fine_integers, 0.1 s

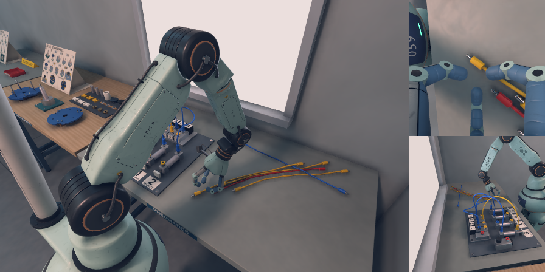R 318 -50 40, -45 27 -85, 73 -44 -53, 30, tips 0 -23 132, 20 11 133, -20 11 133. Base. Camera -120 -369 693, 65 46 -60, 57 -82 -1
31816,-4959,4041,-22969,-12922,3679,3000,0,-2314,13241,1995,1106,13264,-2012,1126,13259,0,0,0

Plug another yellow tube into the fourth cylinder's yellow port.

32110,-5137,4127,-22969,-12927,3691,3034,0,-2243,13158,2015,1127,13279,-2033,1148,13274,2,12,2
